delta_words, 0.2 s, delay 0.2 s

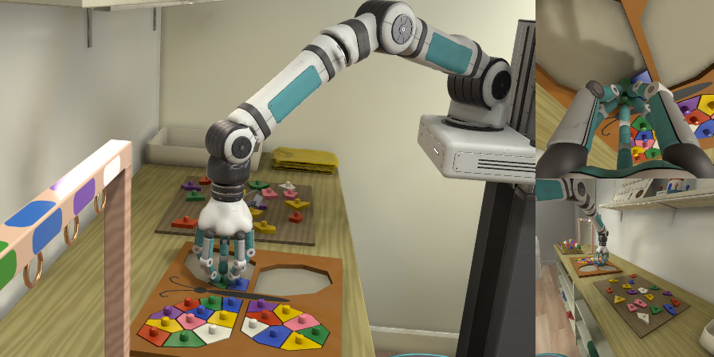R -49 515 1098, 0 100 0, 3 0 -100, 22, tips 0 -19 147, 18 -6 147, 11 15 146, -11 16 146, -19 -6 147. Base. Camera 1313, 2 28 96, 100 -7 0

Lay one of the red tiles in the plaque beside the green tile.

R right 22 up 33 away 55 ccw 2 open 1t500499500i501500500m500500500r500500501l500500500 B500500500
